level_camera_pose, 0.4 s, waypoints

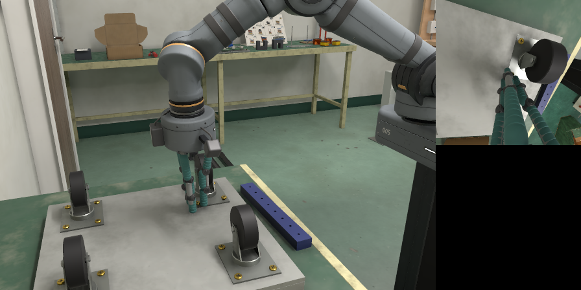R -55 390 695, 3 100 9, 28 -10 96, 19. Base. Camera 1215, -1 36 93, 100 2 0
R486597424503600509528490596019 B500500500

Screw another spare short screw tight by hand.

R488597424495600508442490581020
